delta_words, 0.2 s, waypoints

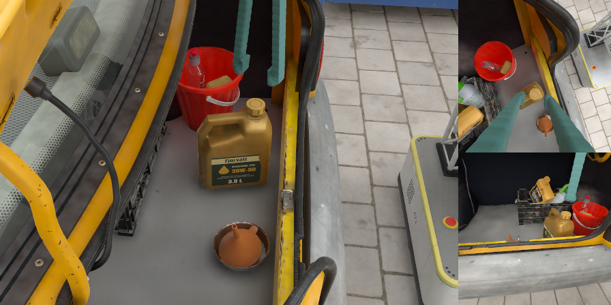R 76 762 1084, -1 100 0, 86 1 -52, 70. Camera 1587, 0 70 72, 100 0 0

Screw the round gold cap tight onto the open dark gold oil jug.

R up 1 tipaway 0
